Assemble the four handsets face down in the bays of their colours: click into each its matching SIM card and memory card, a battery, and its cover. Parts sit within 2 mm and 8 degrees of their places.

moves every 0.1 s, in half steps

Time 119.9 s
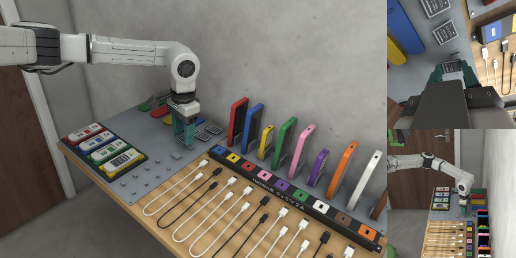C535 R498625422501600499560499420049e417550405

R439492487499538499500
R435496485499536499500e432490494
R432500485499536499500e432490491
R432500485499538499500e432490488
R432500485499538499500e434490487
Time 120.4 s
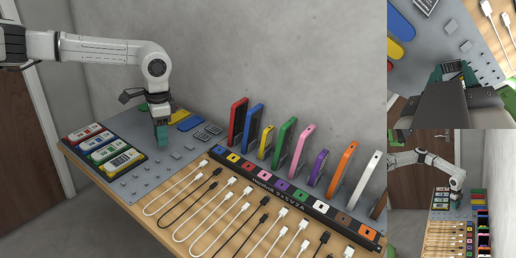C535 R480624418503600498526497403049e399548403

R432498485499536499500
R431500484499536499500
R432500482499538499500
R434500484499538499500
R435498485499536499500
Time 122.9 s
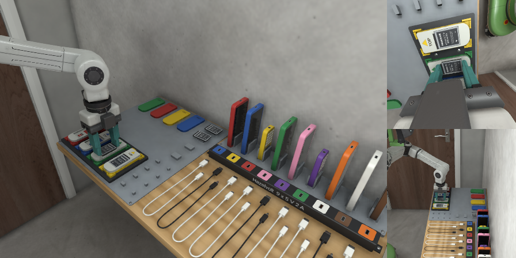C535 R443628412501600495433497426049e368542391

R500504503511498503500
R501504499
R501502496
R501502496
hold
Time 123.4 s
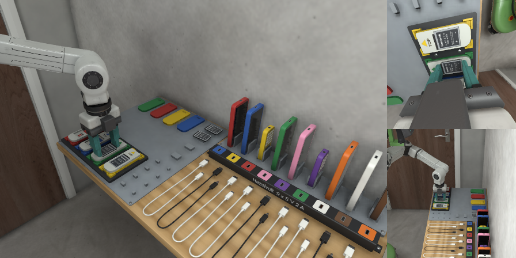C535 R443628412500600500434500425049e368541391

hold
R500502497500500500510
R500502497500500500505
hold
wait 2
R501502501
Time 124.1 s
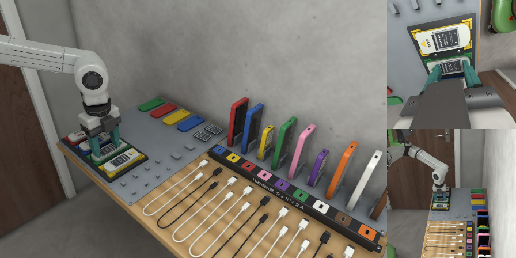C535 R443628411500600500434500425054e368541391

R501498501
R501492499e501490504
R501490499
hold
hold
hold
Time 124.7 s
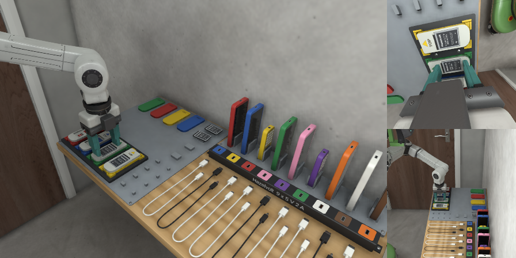C535 R443627411500600500434500425054e368540392

R499498499500458500466
R500498500500414500500
R501500499500394500500
R500500500500392500500e493530484
R499500499500392500500
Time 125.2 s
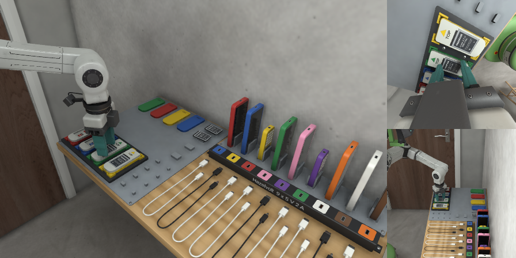C535 R443627411500600500496500400039e367546388

R500500500500392500500
R500500500500392500500
R500500500500400500500
R500504500500436500500
R501508501
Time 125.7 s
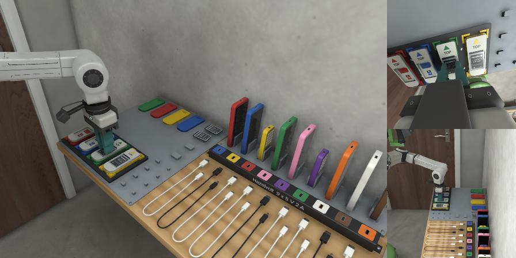C535 R443627411500600500571500430020e366556383

R501514501
R500520500500500500500e504502501
R499518499
hold
R499510499
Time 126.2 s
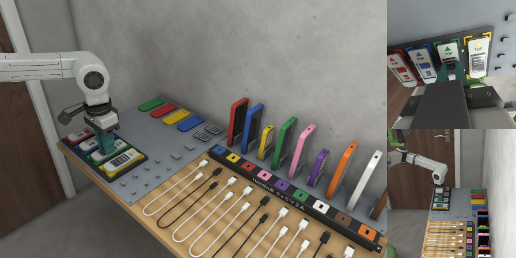C535 R443628411500600500574500433020e366556384

R499504499
hold
R500502500
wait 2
R500486500500500500538
R503472500
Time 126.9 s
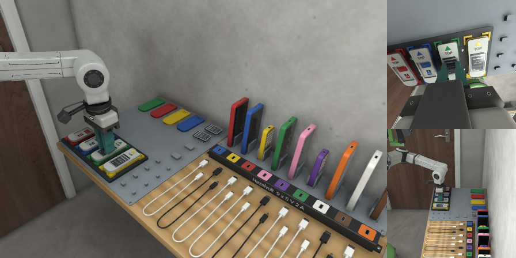C535 R443627411500600500575500433020e366555384

R525470506
R552482516500498500500
R582492526
R597496531500496500500
R604498532e598502552
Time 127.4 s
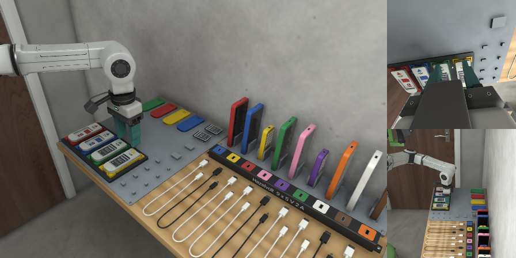C535 R461623417500600499576500435056e380556393

R606500534e603498548
R607500535501496499500e607496541
R607500532
R607498532501496499500
R606500534
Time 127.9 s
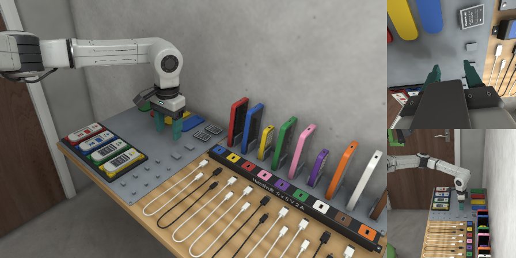C535 R490623426500600499578499437058e408555403

R603500534501498501500
R596500532501498501500
R583508528501496499500e592488499
R563516522
R539522515501496499500
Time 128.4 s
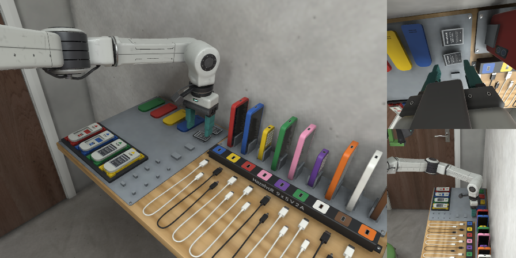C535 R511626433500600499579500439058e434553404

R518522507
R506514503
hold
R499500501
hold
hold
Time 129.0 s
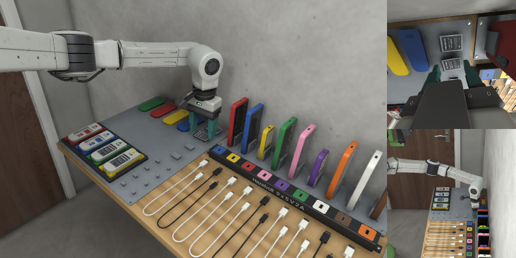C535 R513628433500600500580500440058e437554403

hold
R500506500
R500514500
R500514500
R500510500
hold
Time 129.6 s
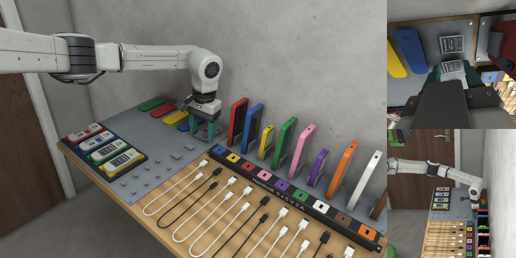C535 R513631433500600500580500440058e438555402

hold
hold
R500500500500500500487
hold
hold
hold
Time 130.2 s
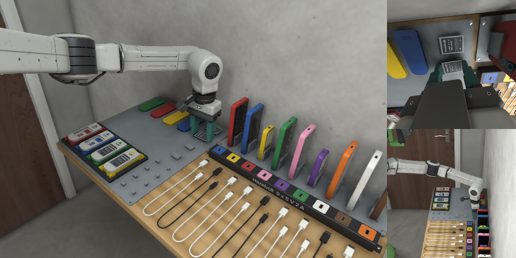C535 R513631433500600500580500440049e438555402

hold
hold
R500492500
R500482500
R494470500500508500500
R486466497500522500500
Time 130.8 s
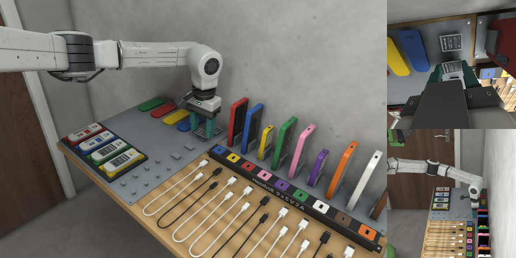C535 R512627433500600500577500437049e437554403

R468468495499534499500
R446478491499538499500e433490512
R428486489499538499500e415494508
R420494486499538499500e412500502
R420498486499538499500e411504495
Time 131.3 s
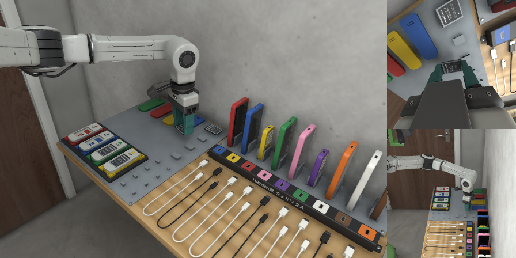C535 R496623431502600499552499414049e419552405

R418500488499538499500e418502494
R418500488499538499500e417500489
R418500488499536499500e420498486
R418500488497536500500e422496484
R418498488497538500500e424494479
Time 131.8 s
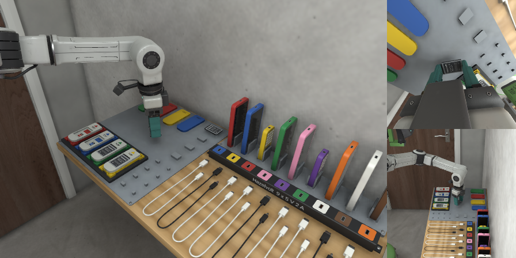C535 R474623428503600497520497402049e398552402

R417500486499538499500e422494475
R417500486499538499500e425494472
R418500488499538499500e428490472
R418498488499538499500
R418498488499536499500
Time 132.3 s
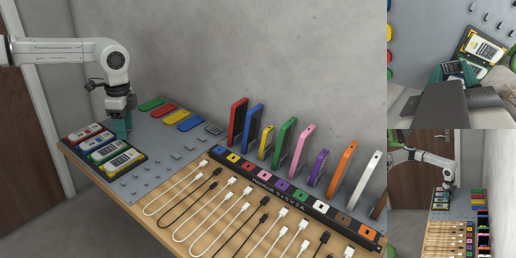C535 R452623424503600496485496401049e378550394

R421500488499536499500
R427500488499538499500
R434502489499538499500
R444504491499538499500
R455510494499538499500e473488481
